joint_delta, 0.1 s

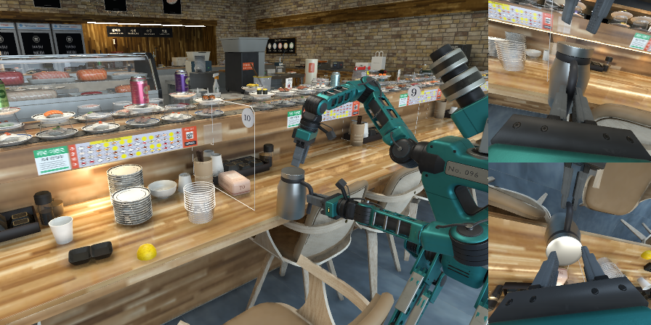R joints 25 132 -22 116 116 -74 73, 311 -481 942, 17 -17 -97, 90 43 8, 45. L joints 69 -23 -99 70 -32 -9 -76, 305 -410 821, 6 -99 -9, -100 -6 0, 16. Torso joints 17. Camera 1142 335 1325, -56 -77 -32, -81 59 -1

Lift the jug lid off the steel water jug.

R541507472525443530453500 L500499501498499505499484
